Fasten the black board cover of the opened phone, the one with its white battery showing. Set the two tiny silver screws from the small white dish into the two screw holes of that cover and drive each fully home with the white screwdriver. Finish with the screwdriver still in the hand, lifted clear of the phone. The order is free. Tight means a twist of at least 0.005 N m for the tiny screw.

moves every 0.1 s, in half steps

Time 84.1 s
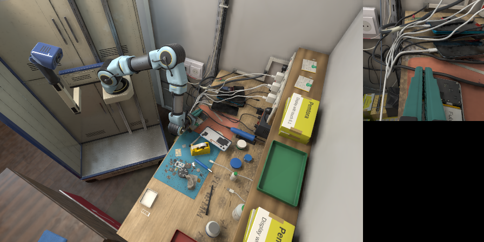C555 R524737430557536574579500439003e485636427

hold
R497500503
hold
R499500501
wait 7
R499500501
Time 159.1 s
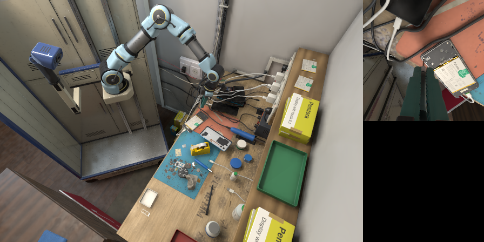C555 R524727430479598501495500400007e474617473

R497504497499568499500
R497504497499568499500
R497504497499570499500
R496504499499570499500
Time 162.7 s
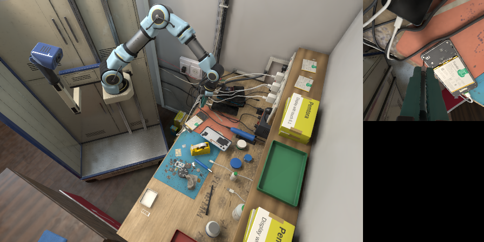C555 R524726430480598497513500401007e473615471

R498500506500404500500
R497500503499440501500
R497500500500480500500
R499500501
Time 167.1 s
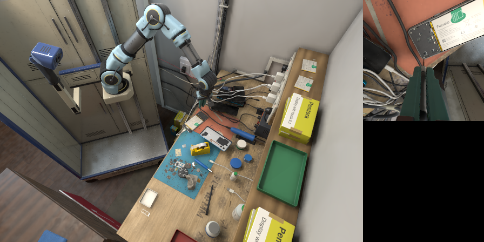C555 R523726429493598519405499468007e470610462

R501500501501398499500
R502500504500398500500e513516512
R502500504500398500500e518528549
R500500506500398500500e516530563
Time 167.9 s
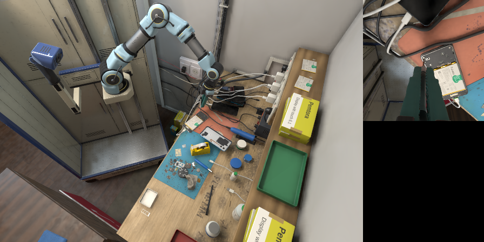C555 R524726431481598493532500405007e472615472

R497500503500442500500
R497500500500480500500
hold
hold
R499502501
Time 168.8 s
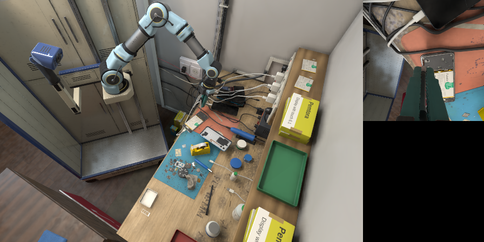C555 R524727431482598490546500411007e471614473

R496506499500542500500
R497506497499552499500
R497506497499554499500
R496506499500554500500
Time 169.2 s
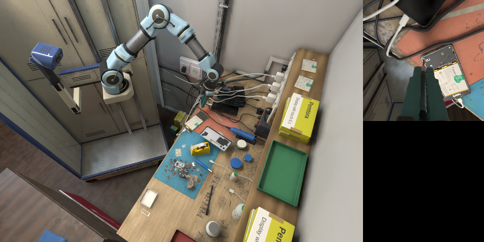C555 R524727430480598497513500401007e473616473

R496506499500550500500
R497506500499532499500
R497506500
hold
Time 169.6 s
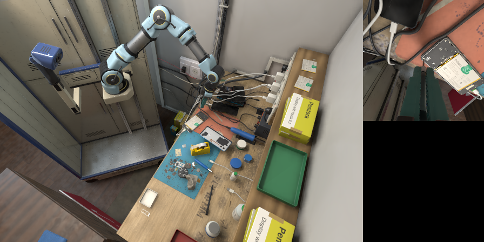C555 R524727430480598502489500401007e474617472

R497506500500502500500
hold
hold
R497506500499522499500
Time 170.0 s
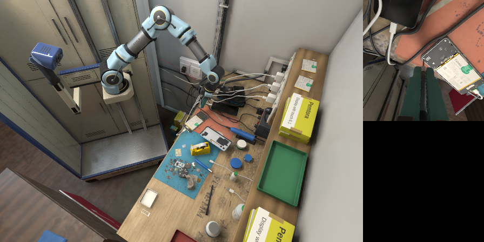C555 R524727430479598503488500401007e475617472

R496506499499546499500
R496506499499554499500
R496506499499554499500
R496506499500554500500
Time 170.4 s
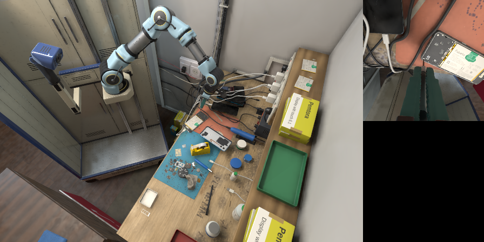C555 R524727430482598510453500412007e475618472

R496506499500550500500
R494506500497532500500
R496506502
hold
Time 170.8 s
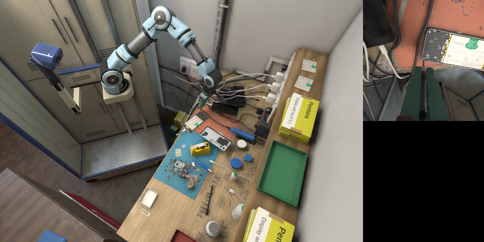C555 R524727429485598513434500425007e476619472

hold
R496500502
R494492500
R490472502
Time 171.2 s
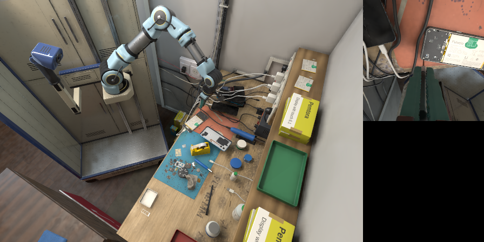C555 R523727429485598513434499425007e475618473

R485452505
R476436506
R473432506
R478446504
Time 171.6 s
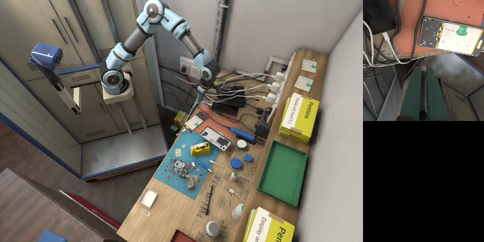C555 R519714430485598513433500425007e467610474

R486466504
R490484502
hold
hold
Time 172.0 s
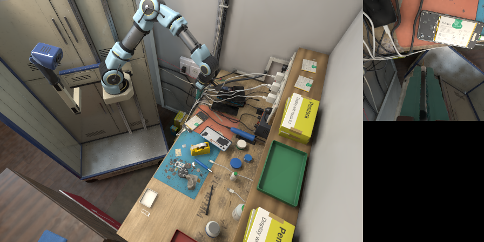C555 R517709430485598513433499425007e465608474

hold
hold
R499500501
hold
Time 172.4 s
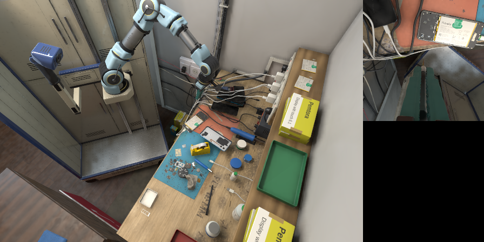C555 R517709430485598513433499425007e465608474

hold
hold
hold
hold
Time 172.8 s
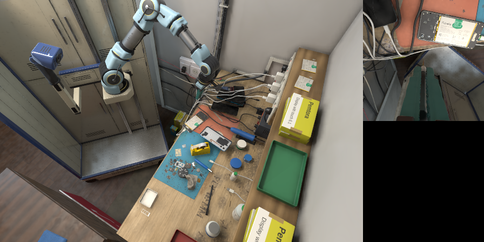C555 R517709430485598513433499425007e465608474

done
